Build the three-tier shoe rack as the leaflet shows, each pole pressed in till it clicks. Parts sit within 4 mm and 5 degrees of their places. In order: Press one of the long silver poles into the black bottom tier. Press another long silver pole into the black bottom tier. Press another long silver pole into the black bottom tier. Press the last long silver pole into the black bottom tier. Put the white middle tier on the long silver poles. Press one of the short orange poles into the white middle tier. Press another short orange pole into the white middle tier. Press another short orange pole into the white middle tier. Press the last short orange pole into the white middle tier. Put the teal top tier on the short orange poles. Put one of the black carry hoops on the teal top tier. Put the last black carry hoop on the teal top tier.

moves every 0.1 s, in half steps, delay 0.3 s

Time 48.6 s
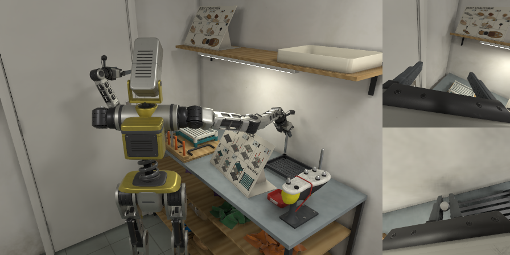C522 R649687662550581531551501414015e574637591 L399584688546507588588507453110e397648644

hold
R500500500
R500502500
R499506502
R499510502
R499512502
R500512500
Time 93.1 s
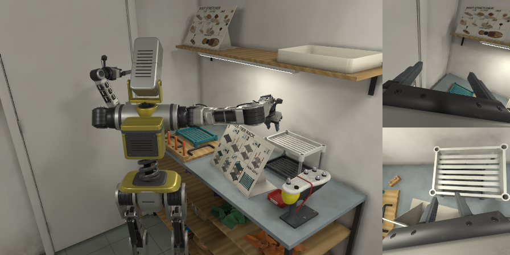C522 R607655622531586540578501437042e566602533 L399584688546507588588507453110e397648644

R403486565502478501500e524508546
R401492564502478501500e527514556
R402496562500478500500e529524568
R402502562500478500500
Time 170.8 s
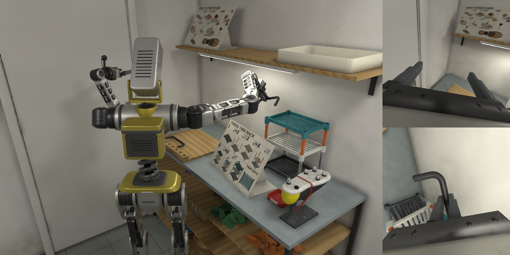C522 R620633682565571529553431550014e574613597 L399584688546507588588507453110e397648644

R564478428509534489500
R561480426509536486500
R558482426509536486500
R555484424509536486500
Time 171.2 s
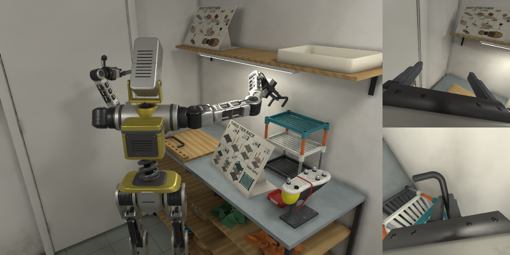C522 R635628668576563516557423529014e576614591 L399584688546507588588507453110e397648644

R551482423509536486500
R549484421507534485500
R545486420506534484500
R542486418505534481500
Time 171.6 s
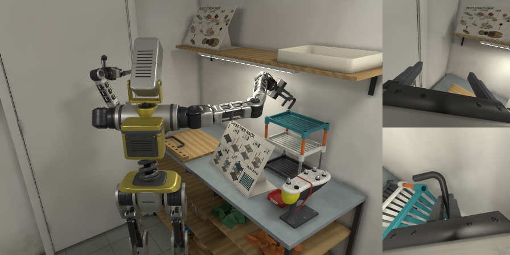C522 R646625654583556501555418511014e577614588 L399584688546507588588507453110e397648644

R539484418504534480500
R536484418502534481500
R532486420501534480500
R529486418499534479500
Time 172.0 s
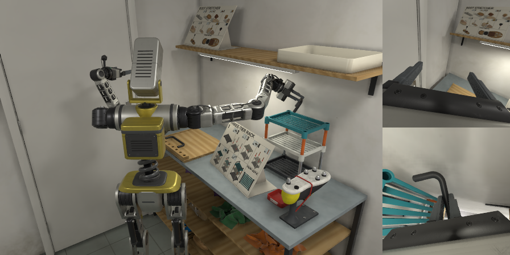C522 R655621636587546482546411494014e578616584 L399584688546507588588507453110e397648644

R526484418499532476500
R521484421498530477500
R517488423495530478500
R513502431489528478500
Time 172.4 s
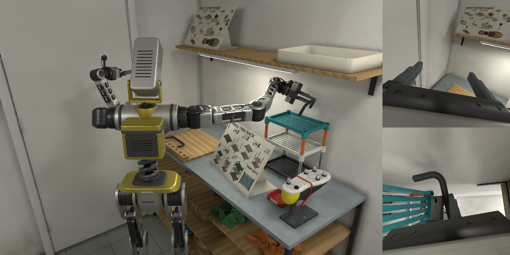C522 R662618619586533460529406483014e578616581 L399584688546507588588507453110e397648644

R511518442483526483500
R508538462482518490500
R504550483486512499500
R501540493490506502500
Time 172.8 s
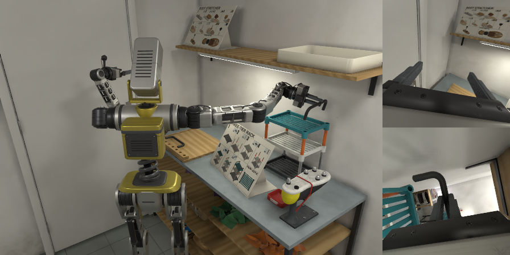C522 R666616602579517441509402483014e579617579 L399584688546507588588507453110e397648644

R500522500
R499508502
R499504502
hold
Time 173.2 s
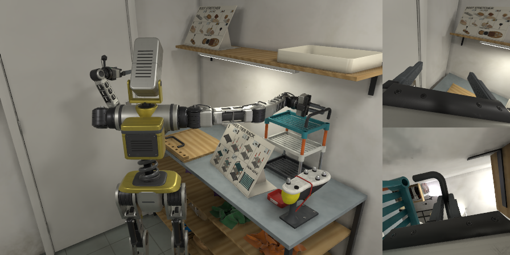C522 R667625597573507432504400494014e578619581 L399584688546507588588507453110e397648644

hold
hold
R500502500
R500506500
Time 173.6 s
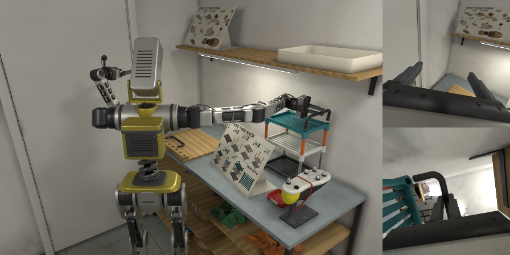C522 R667626597573507432504400494014e578619581 L399584688546507588588507453110e397648644

R500508500
R500510500498498499500
R498510499
R498510499497500500500
R500510500
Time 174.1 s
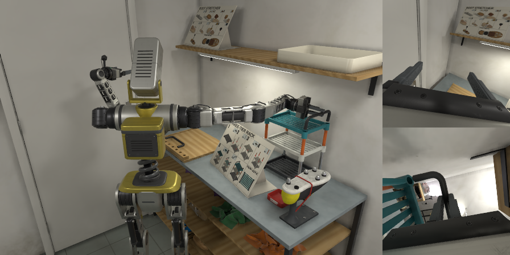C522 R667627597573507432504400494014e578620581 L399584688546507588588507453110e397648644

R499512502
R499512502
R500510500
R500510500
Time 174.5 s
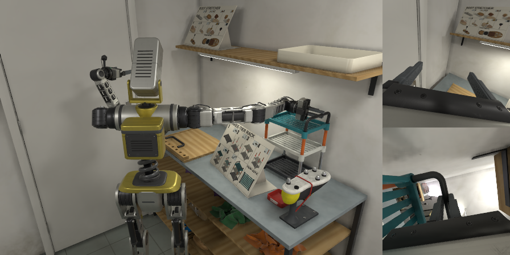C522 R667630597573506432504400495014e578620581 L399584688546507588588507453110e397648644

R500510500
R500508500
hold
hold
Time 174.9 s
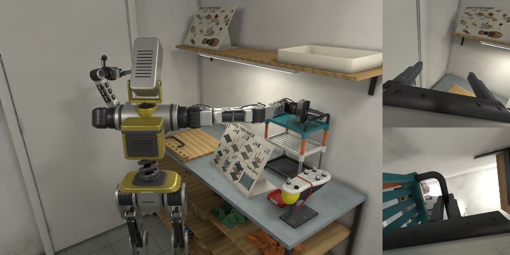C522 R667632597573506432504400495014e578621581 L399584688546507588588507453110e397648644

hold
R500500500500500500524
hold
hold
hold
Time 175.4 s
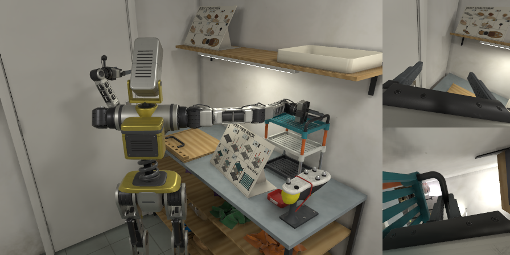C522 R667633597573506432504400495022e578621581 L399584688546507588588507453110e397648644

R491498508
R477498522
R468494533504498501488
R468490541512494502500
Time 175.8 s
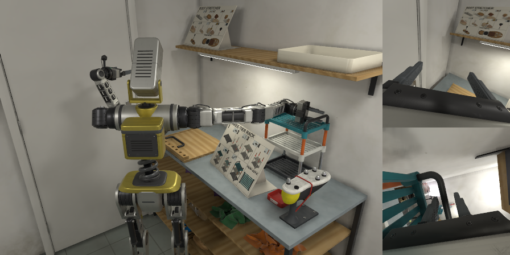C522 R667633597573506432504400495038e578621581 L399584688546507588588507453110e397648644

R476490551517486504500
R487496567521478507500
R489502582521472509500
R485506594517470511500
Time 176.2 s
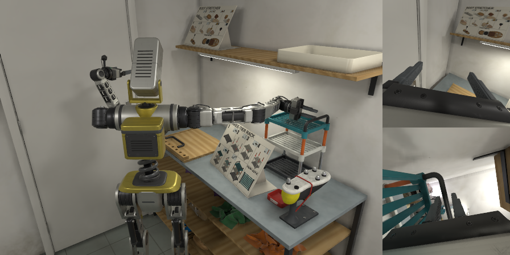C522 R660631606577512437506401488026e578620581 L399584688546507588588507453110e397648644

R480508600517468511500
R476508602515466510500
R470508602514466511500
R464508603514466511500
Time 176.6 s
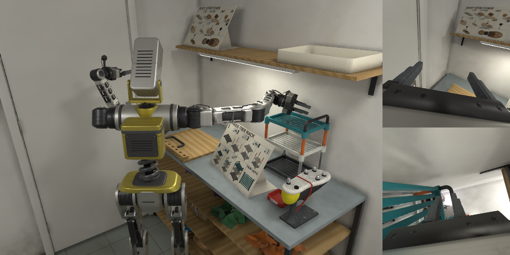C522 R658632623586524454516404478026e578620583 L399584688546507588588507453110e397648644

R459506606515466510500
R455506605512466510500e497494523
R448508605512466510500e495494525
R442508602512466510500e495498525
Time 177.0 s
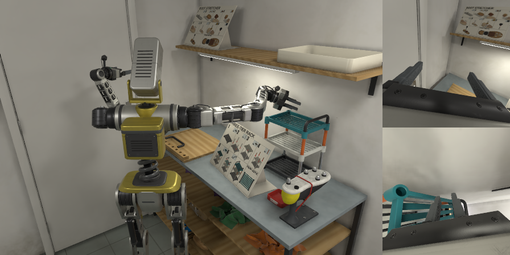C522 R651633645592535480529408473026e577620587 L399584688546507588588507453110e397648644

R437508601511466512500e494500523
R433508600511466512500e492500525
R430510595511466512500e492500522
R425512591511466512500e492502522
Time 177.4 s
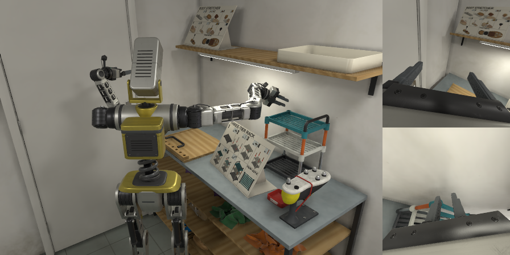C522 R639635667590542506543413474026e576619593 L399584688546507588588507453110e397648644

R420514587508468512500e491502524
R416518583508468512500e490504525
R413520581508468512500e490504525
R412522575507470514500
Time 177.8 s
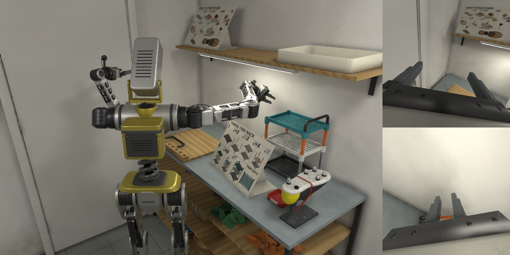C522 R624637687582548532556419480026e574619598 L399584688546507588588507453110e397648644

R409522570507470514500
R406526567506470515500
R402530562504472514500
R400530558504472514500
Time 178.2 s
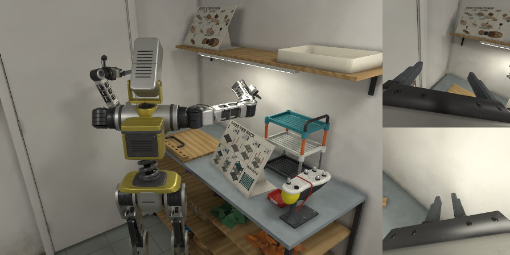C522 R605641704567553551566426490026e572620604 L399584688546507588588507453110e397648644

R399534554504472517500
R398536548504474517500e483508527
R398538543503476515500
R396538538502476517500
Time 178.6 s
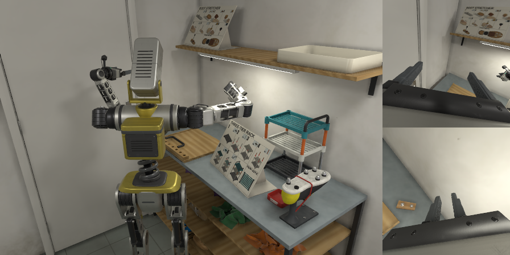C522 R584648718549557566575433502026e568622610 L399584688546507588588507453110e397648644

R395542533500476518500
R396546529500476518500
R396548523500476518500
R395548520500478518500
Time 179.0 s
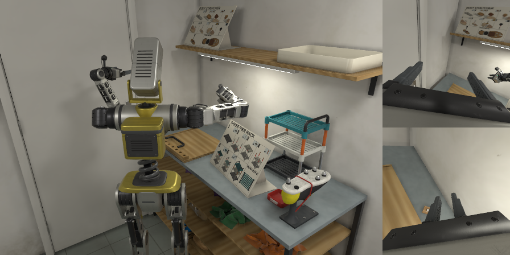C522 R562656727529561574581443515026e564625616 L399584688546507588588507453110e397648644

R395548514499480520500e477518522
R396552510498482522500
R395552504496482520500
R396554500496482520500
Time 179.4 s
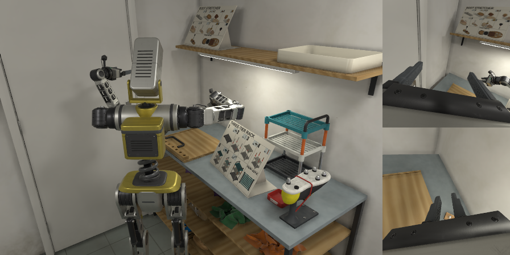C522 R540666732508563577584454529026e559630621 L399584688546507588588507453110e397648644

R397554496496484520500
R398556491495484522500
R399556487495486522500e470528514
R400558483494488523500
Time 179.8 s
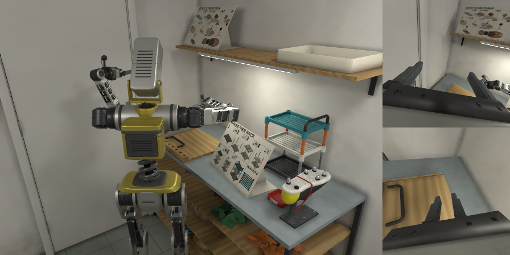C522 R515679733486565575586470542026e552637626 L399584688546507588588507453110e397648644

R405562476492488522500
R414568473489490520500
R426576467487492515500
R441584464485496511500
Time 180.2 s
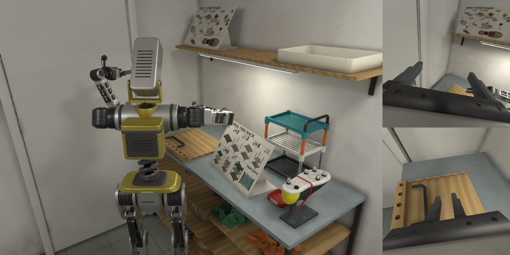C522 R496690730470565570585484550026e547642628 L399584688546507588588507453110e397648644

R459580471488498505500
R473564488490498502500
R483542502494500501500
R493520505498500499500
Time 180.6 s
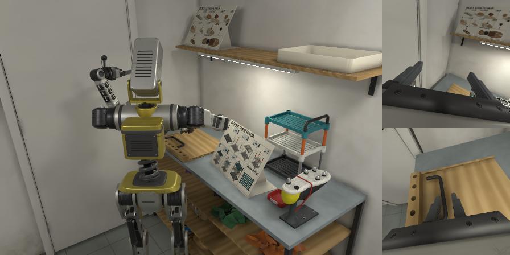C522 R481707723461567563584498555026e540651629 L399584688546507588588507453110e397648644

R499506502
hold
hold
hold
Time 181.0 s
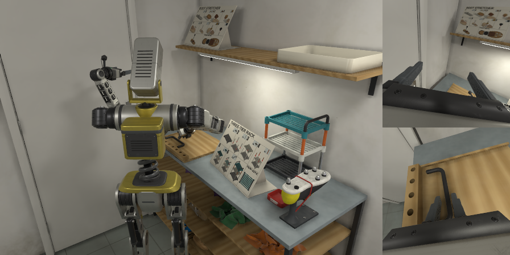C522 R478714723460569560583500555026e534655630 L399584688546507588588507453110e397648644

R494510511
R488522518
R481532526
R481534529
R483530527
R488524521
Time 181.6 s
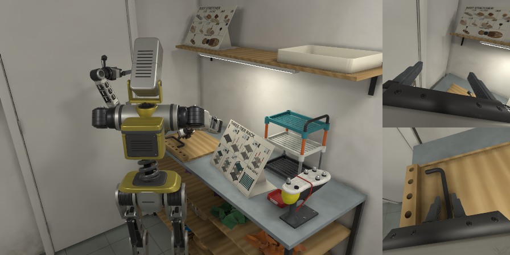C522 R477716725460569560583500555026e530655631 L399584688546507588588507453110e397648644

R493514512
hold
hold
R500500500500500500474
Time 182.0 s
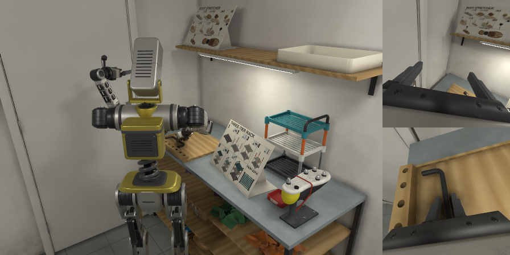C522 R473723731460569560583500555026e516658634 L399584688546507588588507453110e397648644

hold
hold
hold
hold
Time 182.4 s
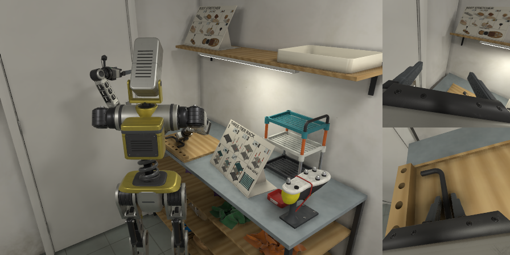C522 R473723731460569560583500555014e515658634 L399584688546507588588507453110e397648644

hold
R502478501
R506452499
R519428490e577462501
R538418476
R555418468
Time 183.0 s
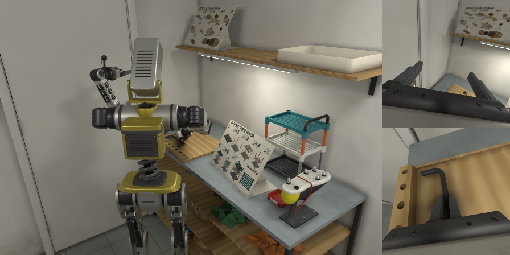C522 R474719731460569560583500555014e520656635 L399584688546507588588507453110e397648644

R566422461498500499500
R574428457498502499500
R577430454498502499500
R577434454498502496500
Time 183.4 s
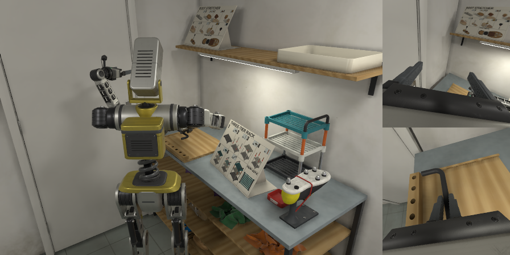C522 R482704726461569560584499555014e535649632 L399584688546507588588507453110e397648644

R579434454498504493500
R581436452498508490500e563452451
R582438451497510487500
R583440452496512483500
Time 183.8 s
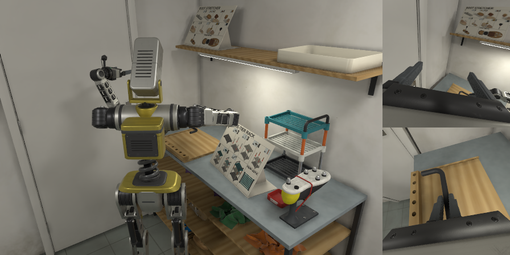C522 R501687715465571561585497553014e557639620 L399584688546507588588507453110e397648644

R585438453494516479500
R588440453493518476500
R589442452495520475500
R592444451494522472500
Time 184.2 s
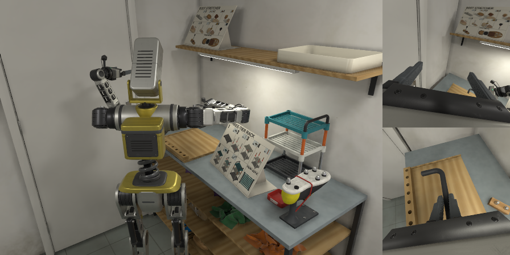C522 R516676706477575561588490546014e566632612 L399584688546507588588507453110e397648644

R593444453493522471500
R593448453493522471500
R592452454494522469500
R590456457494524469500
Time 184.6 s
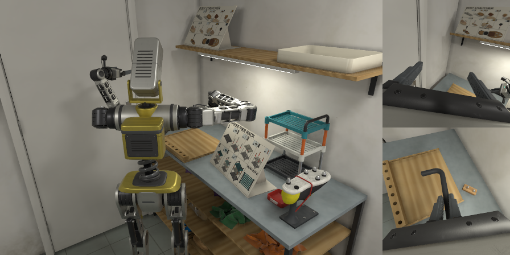C522 R535664695501580560591474533014e572625602 L399584688546507588588507453110e397648644

R587460458493524471500
R584462458491524470500
R583464459493524468500
R581468461494524469500
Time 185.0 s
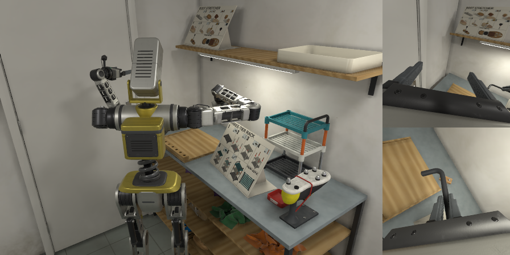C522 R554654685528579554588456519014e575621595 L399584688546507588588507453110e397648644

R579470461493524471500
R576472461493524471500e505492488
R573472462494522469500e503492490
R572472463494522469500e505496491
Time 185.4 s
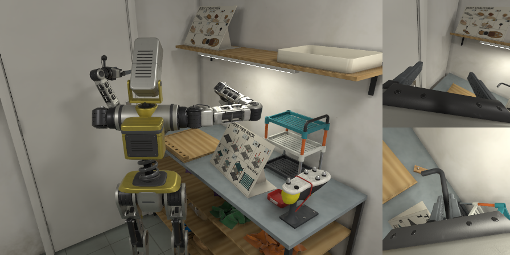C522 R574646676556572542577436506014e577620590 L399584688546507588588507453110e397648644

R569474464494524469500e502500494
R568474465494524469500
R565472465493524471500
R563472464493524471500
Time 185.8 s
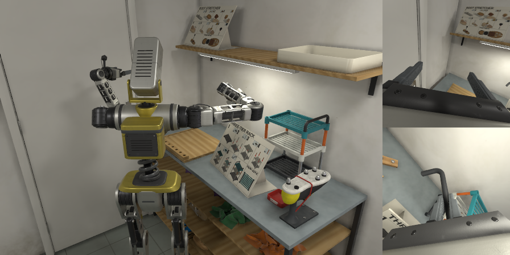C522 R589640668577558527561421497014e577618588 L399584688546507588588507453110e397648644

R560472464494524469500
R559472466494522469500
R557468469493522471500
R555468468493524471500
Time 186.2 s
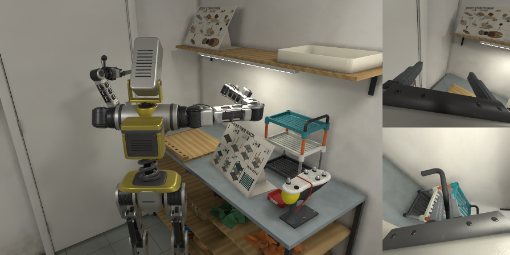C522 R603634660591541510541409492014e577619587 L399584688546507588588507453110e397648644

R552468468494524469500
R552468468496522471500
R554472469495518475500
R550486471496514483500
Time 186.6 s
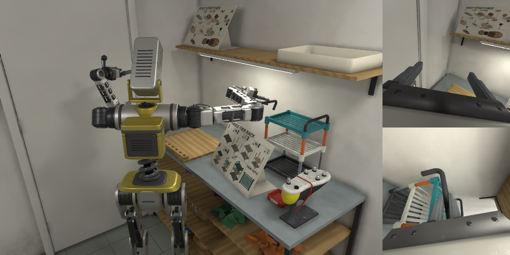C522 R614627653598520492519402492014e577619587 L399584688546507588588507453110e397648644

R540500476498508490500
R524508486
R508510496
R500508500
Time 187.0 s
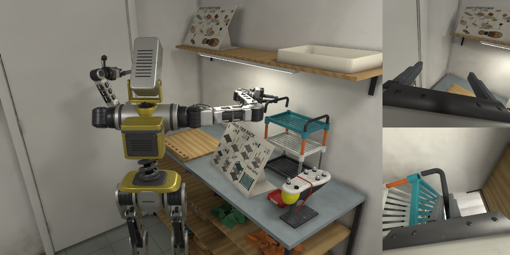C522 R624624647598507482506400493014e578620586 L399584688546507588588507453110e397648644

hold
R500502500501500498500
hold
hold
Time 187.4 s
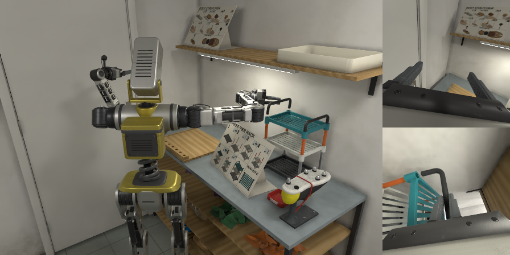C522 R626626646598506481505400494014e578620585 L399584688546507588588507453110e397648644

hold
R497502500
R497506500
R500510500498500499500
R500510500
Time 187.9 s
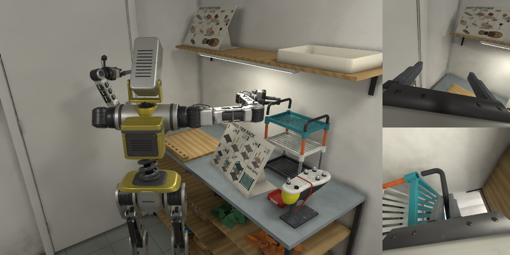C522 R626626646598505481504400493014e578620585 L399584688546507588588507453110e397648644

R500510500
R498510499
R500510500
R500510500
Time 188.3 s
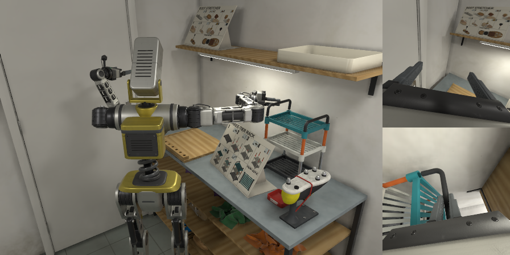C522 R626628646598505481503400494014e578620585 L399584688546507588588507453110e397648644

R500510500
R500510500
R500510500
R500510500
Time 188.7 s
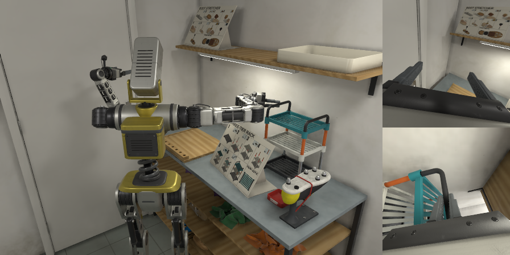C522 R626630646598505481503400494014e578621585 L399584688546507588588507453110e397648644

R500508500
hold
hold
hold
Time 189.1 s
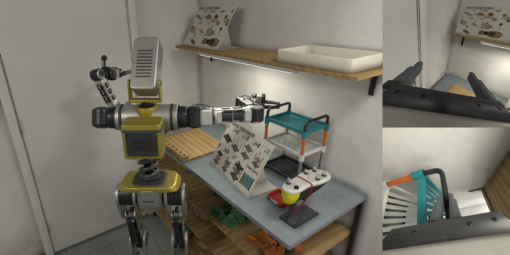C522 R626632646598505481503400494014e578621585 L399584688546507588588507453110e397648644

R498500499499498502524
hold
R500500500500500500500
hold
R487500503
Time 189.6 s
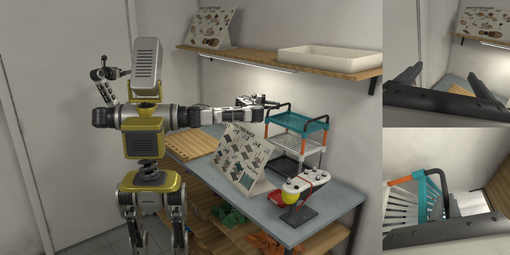C522 R626633646598505482504400494028e578621585 L399584688546507588588507453110e397648644

R466498506
R454494522500494500500
R454492540500486500500
R462488559500476500500e495494522 Le499500502
